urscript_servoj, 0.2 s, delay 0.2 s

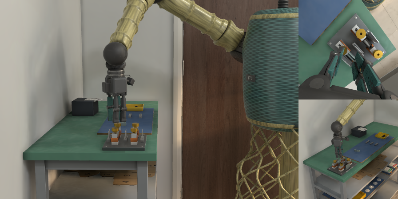R joints 123 12 40 92 -50 -55 45, 785 -6 99, -1 0 -100, -11 99 0, 33. Torso joints 636. Camera 1219 1398 394, -37 -92 -16, -93 37 0
servoj([2.1523, 0.2035, 0.6990, 1.6036, -0.8696, -0.9528, 0.7861])
rq_move(180)
set_torso([0.636])

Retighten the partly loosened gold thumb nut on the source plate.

servoj([2.0543, 0.2612, 0.8551, 1.5716, -1.0279, -1.0630, -0.0268])
set_torso([0.635])
